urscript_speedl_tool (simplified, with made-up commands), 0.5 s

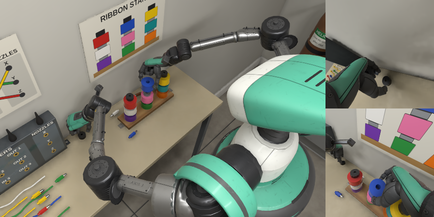R -4 906 823, -20 93 -31, -84 0 55, 35, tips 15 11 125, 15 77 126, 6 45 64, -10 43 57, -22 41 52. L -276 1029 649, 0 100 0, 100 0 1, 29, tips 15 -16 125, 15 -77 125, 7 -44 74, -10 -41 66, -21 -39 60. Base. Camera 1081, 5 80 60, 100 -7 0

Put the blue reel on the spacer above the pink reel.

right: speedl(in_tool([-0.020, -0.001, 0.055, 0.00, 0.00, 0.00]), a=5)
right: rq_move(202)
right: set_thumb([0.000, 0.000, 0.000])
right: set_index([0.000, 0.000, 0.000])
right: set_middle([0.000, 0.000, 0.000])
right: set_ring([0.000, 0.000, 0.000])
right: set_little([0.000, 0.000, 0.000])
left: speedl(in_tool([0.000, 0.002, 0.060, 0.00, 0.00, 0.00]), a=5)
left: rq_move(194)
left: set_thumb([0.000, -0.007, 0.000])
left: set_index([0.000, 0.005, 0.000])
left: set_middle([-0.002, 0.000, 0.000])
left: set_ring([0.000, 0.002, 0.000])
left: set_little([0.000, 0.000, 0.000])
set_base([0.000, 0.000, 0.000])
